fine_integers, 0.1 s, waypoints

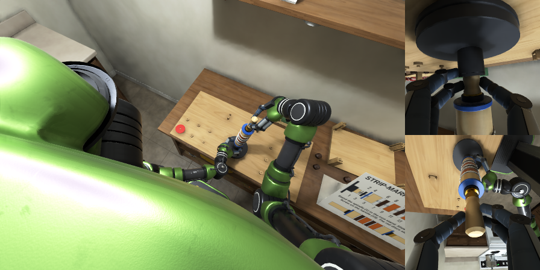R 465 -7 368, -14 40 -91, -95 -30 2, 22, tips 0 -19 145, 12 20 147, -12 20 146. L 461 3 83, 80 -37 -47, 49 85 17, 25, tips 0 18 144, 12 -29 146, -12 -18 146. Base. Camera 84 29 931, 35 20 -91, 50 -87 0
46487,-681,36825,-22927,16911,5243,2173,0,-1892,14501,1151,2028,14655,-1152,1952,14648,46116,315,8260,6361,19575,-1501,2460,0,1841,14382,1151,-2870,14588,-1152,-1790,14621,0,0,0

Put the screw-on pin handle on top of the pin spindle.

46572,-744,36813,-24001,13962,6962,586,0,-1205,14260,1151,1407,14483,-1151,1305,14478,46119,340,8293,6382,19581,-1477,987,0,-674,13182,1151,-594,13921,-1152,690,13436,11,-26,0
